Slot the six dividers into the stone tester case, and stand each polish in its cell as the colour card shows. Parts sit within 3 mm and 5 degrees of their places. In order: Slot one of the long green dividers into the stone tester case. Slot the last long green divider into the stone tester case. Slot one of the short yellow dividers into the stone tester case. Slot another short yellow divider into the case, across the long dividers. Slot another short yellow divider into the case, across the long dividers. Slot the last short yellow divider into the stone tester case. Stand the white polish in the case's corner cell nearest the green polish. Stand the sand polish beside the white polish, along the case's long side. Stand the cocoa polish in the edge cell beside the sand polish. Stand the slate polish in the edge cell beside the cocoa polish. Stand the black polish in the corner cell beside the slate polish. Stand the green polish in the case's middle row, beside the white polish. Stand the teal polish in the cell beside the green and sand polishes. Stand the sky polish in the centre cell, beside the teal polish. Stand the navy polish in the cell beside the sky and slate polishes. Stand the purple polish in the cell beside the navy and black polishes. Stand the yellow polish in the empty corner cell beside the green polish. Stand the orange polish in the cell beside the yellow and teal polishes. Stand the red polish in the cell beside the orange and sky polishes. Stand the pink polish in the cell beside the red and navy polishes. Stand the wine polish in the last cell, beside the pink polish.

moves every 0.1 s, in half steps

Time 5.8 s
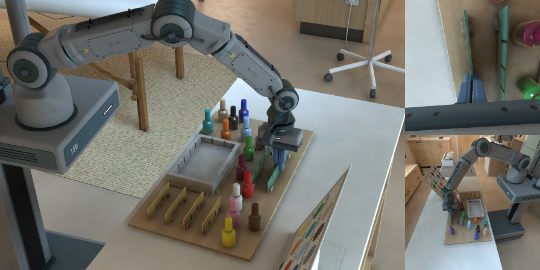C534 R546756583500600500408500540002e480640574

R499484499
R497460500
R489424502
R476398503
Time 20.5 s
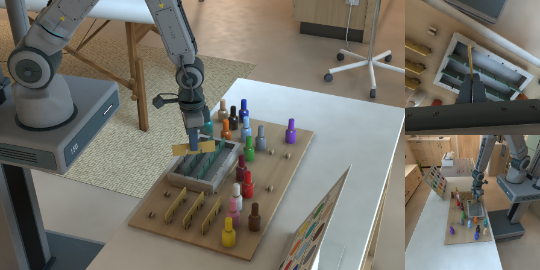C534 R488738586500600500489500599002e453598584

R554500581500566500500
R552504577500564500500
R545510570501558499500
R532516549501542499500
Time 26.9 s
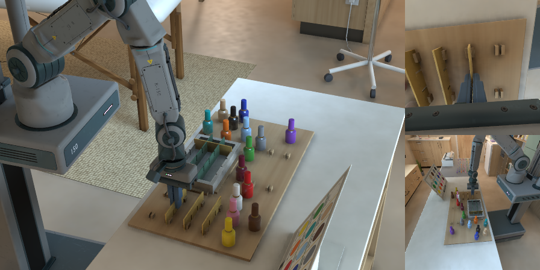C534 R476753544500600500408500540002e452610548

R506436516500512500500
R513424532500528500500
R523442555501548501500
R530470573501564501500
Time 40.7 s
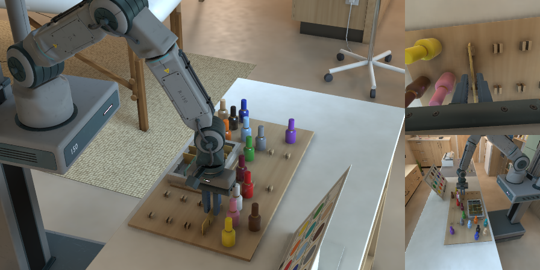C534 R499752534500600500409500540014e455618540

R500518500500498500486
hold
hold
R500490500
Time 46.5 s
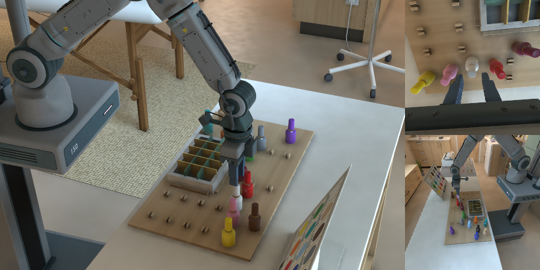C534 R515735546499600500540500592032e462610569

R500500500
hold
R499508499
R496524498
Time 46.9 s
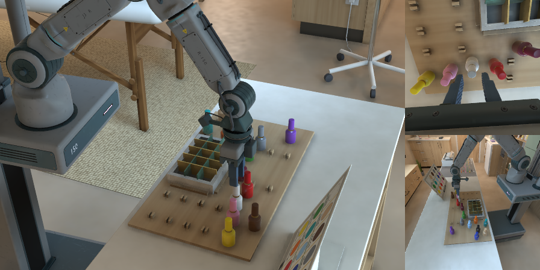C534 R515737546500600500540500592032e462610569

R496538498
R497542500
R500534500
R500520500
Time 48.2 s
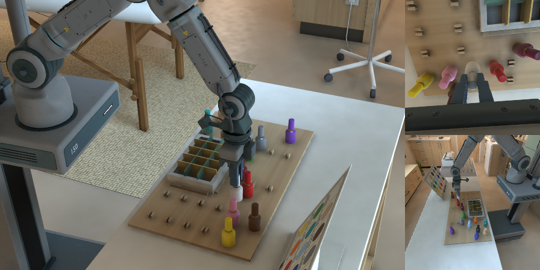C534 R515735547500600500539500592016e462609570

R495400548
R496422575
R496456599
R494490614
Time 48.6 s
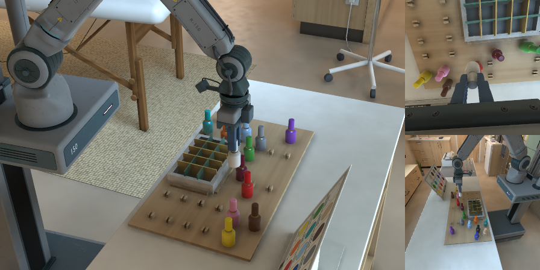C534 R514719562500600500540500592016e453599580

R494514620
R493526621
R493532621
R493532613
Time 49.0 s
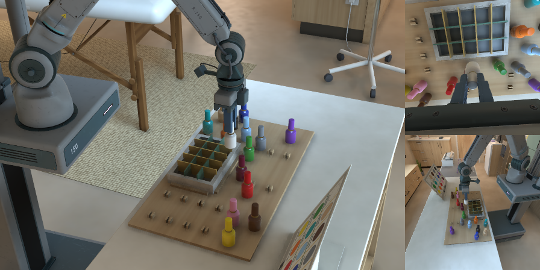C534 R512723587499600499540501592016e454599592

R495532600501500501500
R496528575
R498524545
R499516523
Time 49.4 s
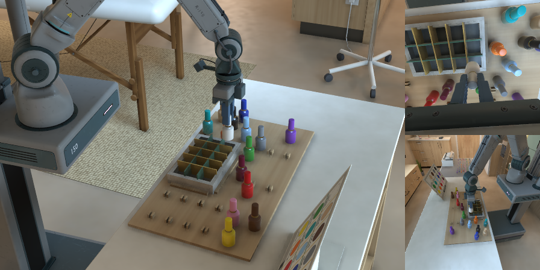C534 R511729603499600499540501592016e456602601

R500508508
hold
hold
hold
hold
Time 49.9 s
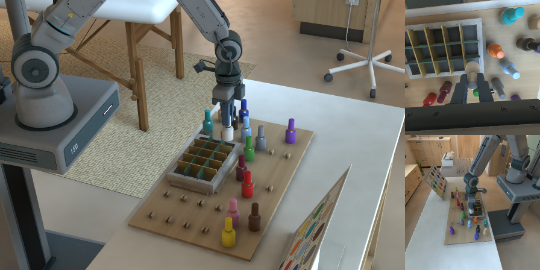C534 R511730604499600500540501592016e457603601

R499508499
R499518499
R500536500
R500546500
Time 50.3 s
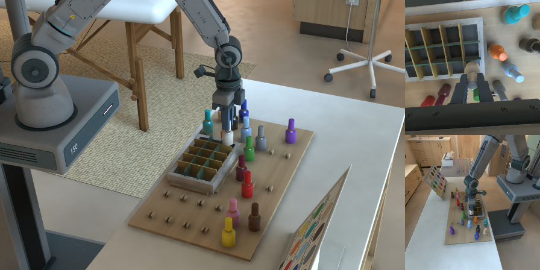C534 R511736604498600500540501592016e459605602

R500544500
R501532499
R501518499
R500510500500500500510
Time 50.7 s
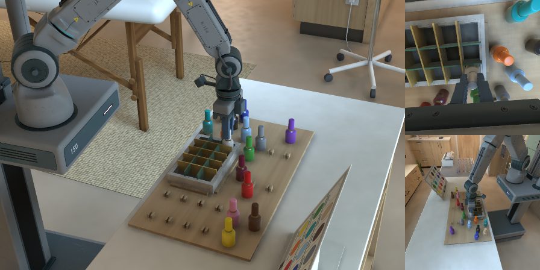C534 R511742604499600500540501592016e463610602

hold
hold
hold
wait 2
R499484499
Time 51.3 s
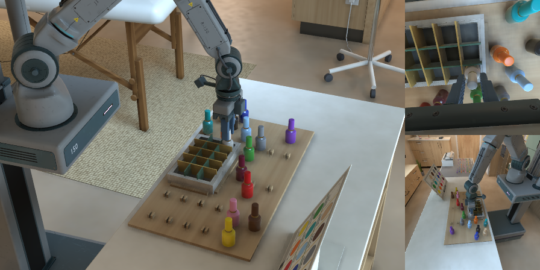C534 R511742604499600500540501592026e463610602

R500466500
R500446503
R498438513500500500506
R497452541
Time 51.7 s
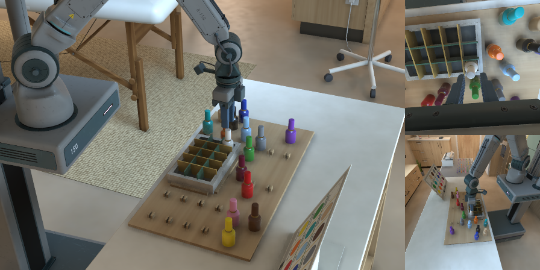C534 R511731606499600500540500592032e457604602

R496478572
R498498600500500500500
R496506616
R493510621500500497500
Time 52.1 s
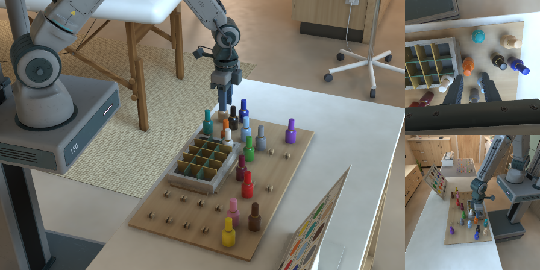C534 R510730627499600500540501592032e455604612

R493512619
R495514606
R497516588
R498518559
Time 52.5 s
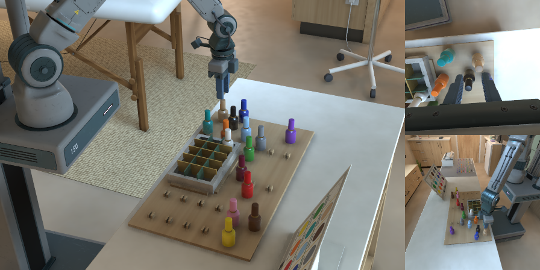C534 R508733648500600499540501592032e453609625

R499516534
R499510514
R500504503
hold
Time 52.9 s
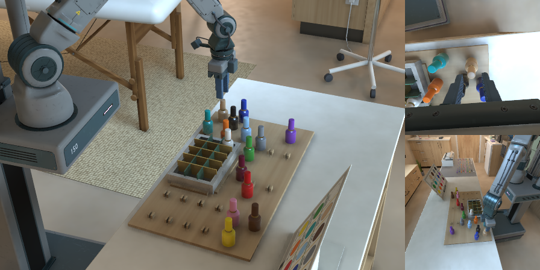C534 R508735651500600500540500592032e454611628

hold
hold
R500516497
R500532494
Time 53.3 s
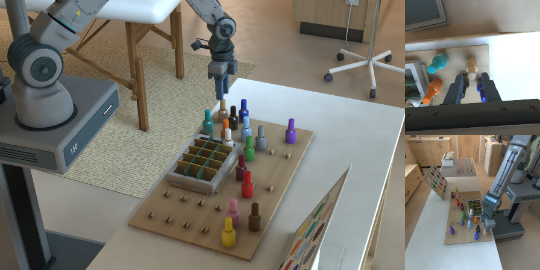C534 R508737650500600500540500592032e454612628

R500542497
R500538500
R500528500
R500514500500500500468
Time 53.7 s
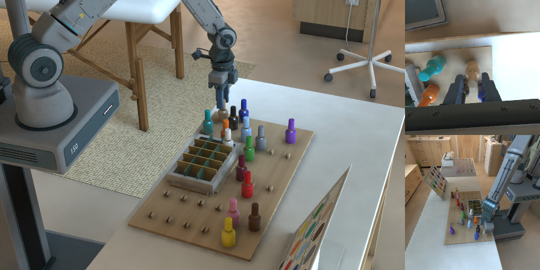C534 R508744650500600500540500592032e457616629

R500504500
hold
R499500499
R499498499
R499484499
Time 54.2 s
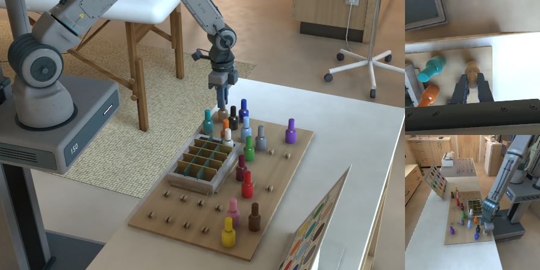C534 R508745650500600500540500592016e458617629

R500464497
R499432493
R498406483
R499394463
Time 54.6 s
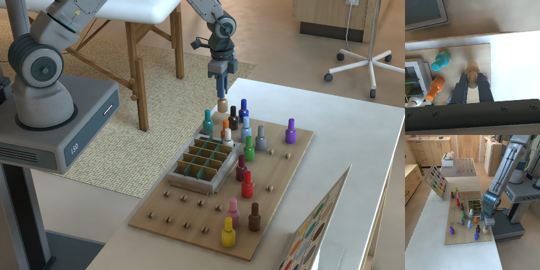C534 R508732649500600500540500592016e452608626

R499398441
R499422414
R497450394
R496480381
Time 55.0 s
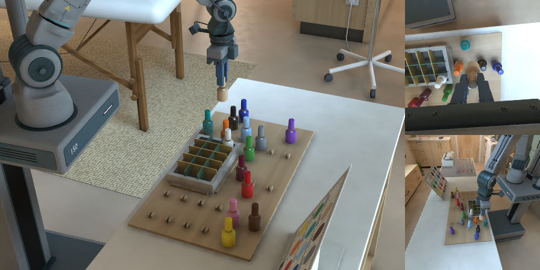C534 R508715632500600500540500592016e445597614

R495496377
R496504375500500503500
R498506380
R497516397
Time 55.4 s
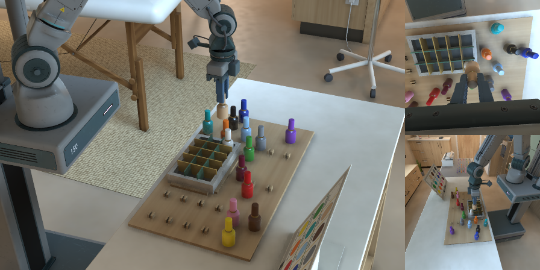C534 R507715606499600500540500592016e446594601

R496528422
R497550456
R499568482
R500560497
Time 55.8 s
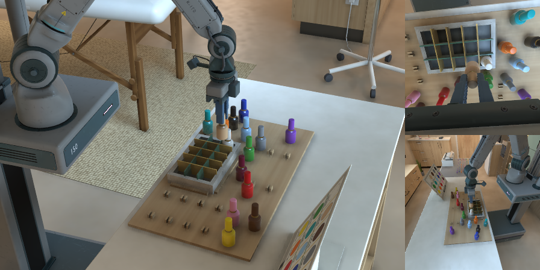C534 R507725595499600500540500592016e452598597

R500540500
R500518500
hold
hold
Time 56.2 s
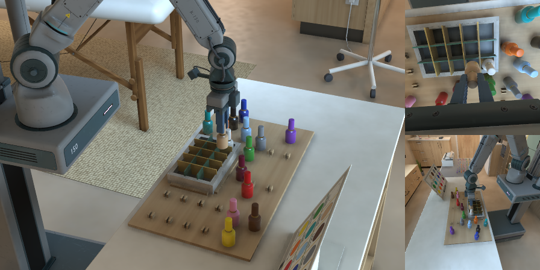C534 R507730595499600500540500592016e455601597

hold
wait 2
R500508500
R501518499
R501536499
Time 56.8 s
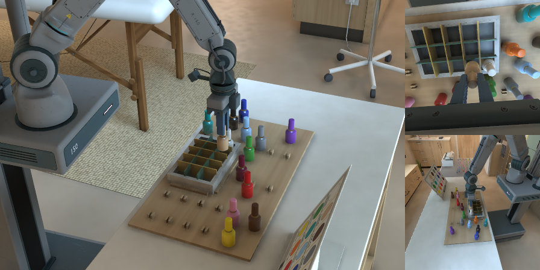C534 R507733595499600500540500592016e456602597

R500546500
R500544500
R500532500
R501518499
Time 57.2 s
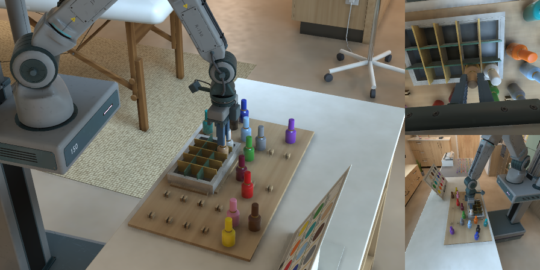C534 R507741595499600500540500592016e461607597

R501510499500500500510
hold
R500502500
hold
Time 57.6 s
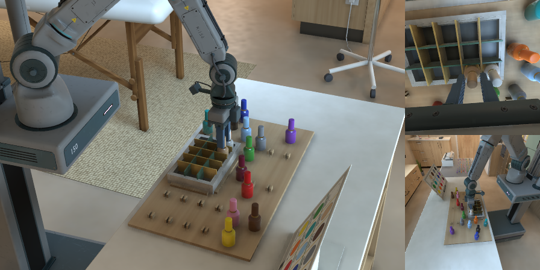C534 R507742595499600500539500592026e462608597

hold
hold
R500484500
R499466499
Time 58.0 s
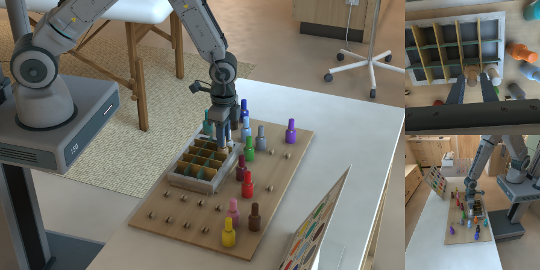C534 R507740595499600500540500592026e462607597

R500444494
R502436485500500500505e465464500
R510452458
R517478427
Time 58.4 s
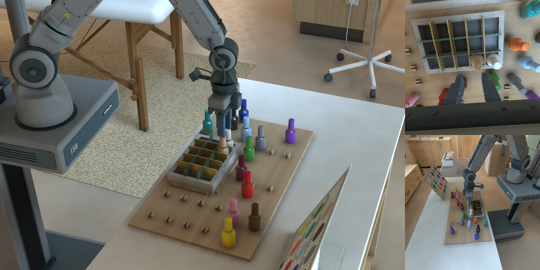C534 R509729589499600500540500592031e456601596

R525496398
R527504385
R529506381499500499500
R527506379
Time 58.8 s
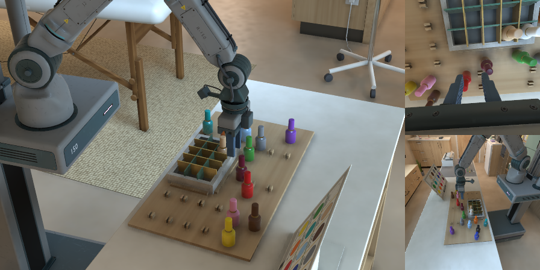C534 R515730565499600500540500592031e459604583

R527506379
R527506379
R529506381
R529506384
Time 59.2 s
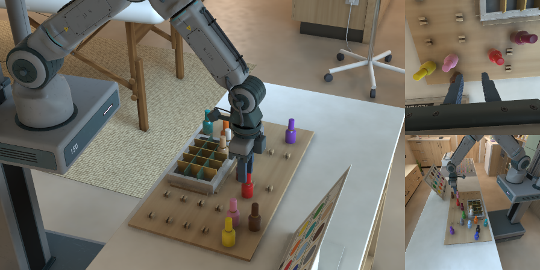C534 R521731540499600500540500592031e463611569

R524508396
R519510417
R512516451
R505522482
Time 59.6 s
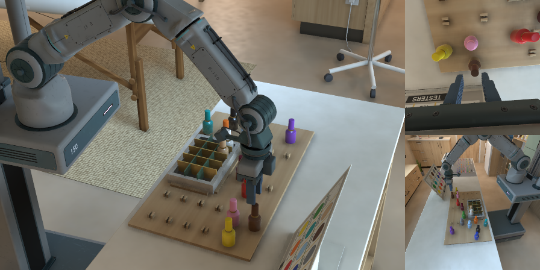C534 R524734526499600500540500592031e465618559

R501518499
hold
hold
hold
R503506503
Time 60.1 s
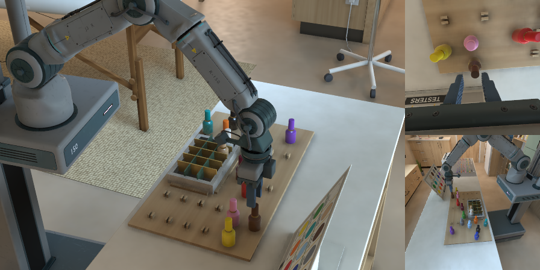C534 R525736526500600500540500592031e466620558

R504514507
R504528507501500499500
R501534504
R499532499
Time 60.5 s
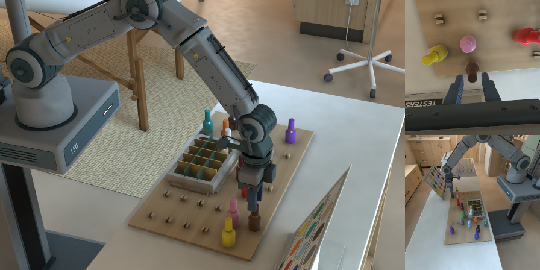C534 R525741527500600500540500592031e468623558

R500526500
R500518500
R500512500500500500468
hold
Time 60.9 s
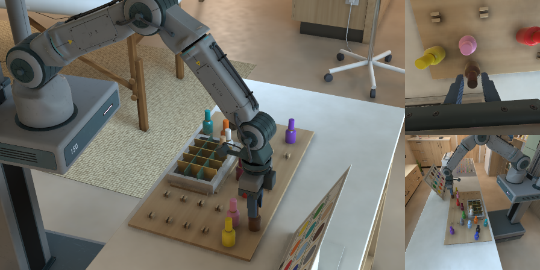C534 R525745527500600500540500592017e469625557

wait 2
R500500500
R500488500
R497468503
R494440514
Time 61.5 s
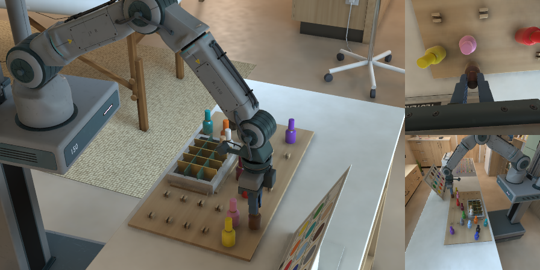C534 R525742527500600500540500592016e468624557

R489422532
R481434559
R471458584
R464480602
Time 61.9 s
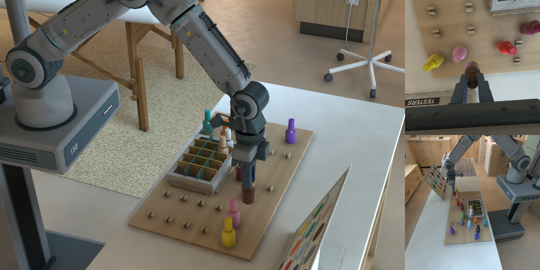C534 R521729538500600500540500592016e462611566

R460488610
R460492613
R460492613
R459494614
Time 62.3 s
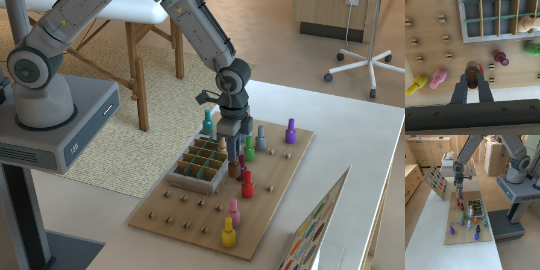C534 R512727562500600500540500592016e457602578

R460498613
R464504602
R468510584
R480514554501500501500
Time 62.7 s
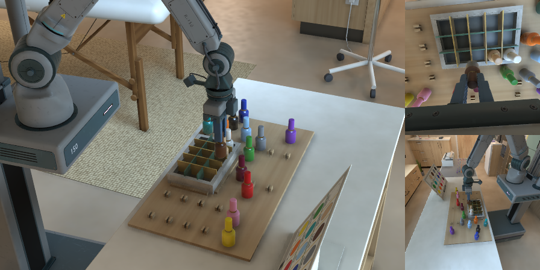C534 R505728583500600500540500592016e453598590

R489516529
R497512511
hold
hold
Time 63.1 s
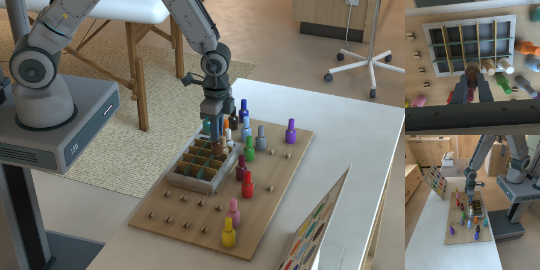C534 R503730587500600500540500592016e454599592

hold
hold
R500508500
R500518500
R501536499
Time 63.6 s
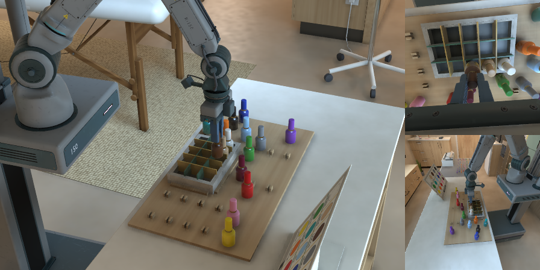C534 R503733587499600500540500592016e455600592

R501546499
R500544500
R500532500
R500518500
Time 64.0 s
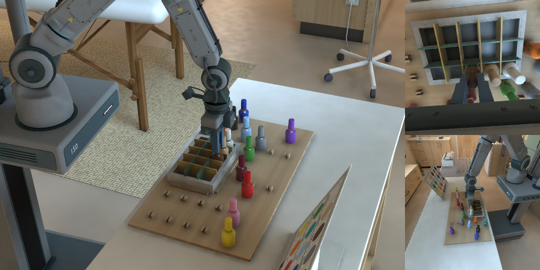C534 R503741587499600500540500592016e460605591

R501508499
R500504500
hold
hold
R500502500500500500510
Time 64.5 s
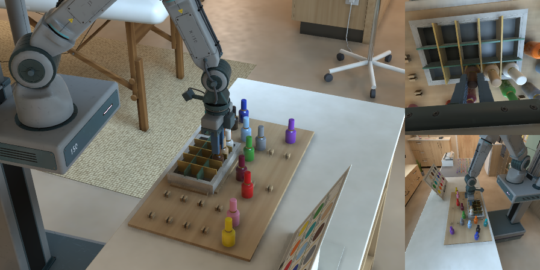C534 R503742587500600500540500592016e461606591

hold
hold
hold
R500490500
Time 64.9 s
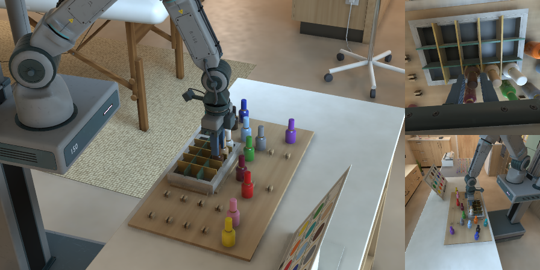C534 R503742587500600500540500592026e461606591

R500472500
R504448504
R512426510
R533434527500500500505
